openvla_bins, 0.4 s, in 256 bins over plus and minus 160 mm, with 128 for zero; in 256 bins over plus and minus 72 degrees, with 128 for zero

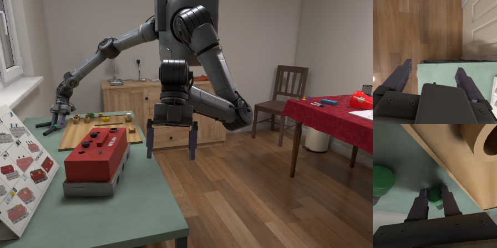R -713 13 1552, -11 96 -25, 98 6 -18, 30. L -38 75 694, -3 99 -15, -99 -5 -14, 94. Base. Camera 511, 1 -95 -31

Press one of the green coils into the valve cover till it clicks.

135 94 106 133 121 125 0 128 128 128 128 128 128 255 128 128 128
